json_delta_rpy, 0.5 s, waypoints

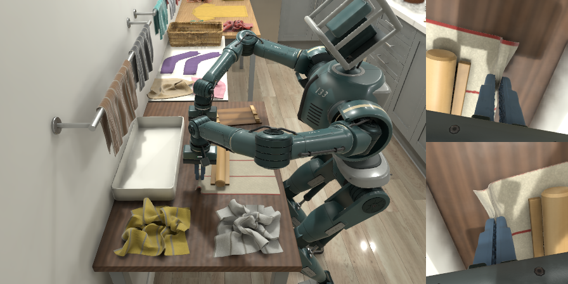R 517 -108 41, 5 0 -100, -100 0 -5, 2. L 519 145 40, 5 1 -100, 100 -1 5, 7. Base. Camera 457 972 819, 1 -80 -61, -100 0 -2

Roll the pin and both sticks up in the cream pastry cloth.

{"right": {"position": {"x": -35.7, "y": 1.3, "z": 32.9}, "rotation": {"roll": -0.1, "pitch": -12.5, "yaw": 0.0}, "grip": 0.00}, "left": {"position": {"x": -33.0, "y": -0.4, "z": 31.3}, "rotation": {"roll": -0.1, "pitch": -12.4, "yaw": 0.0}, "grip": 0.06}, "base": {"forward": -0.1, "left": -0.2, "turn_left": 0.0}}
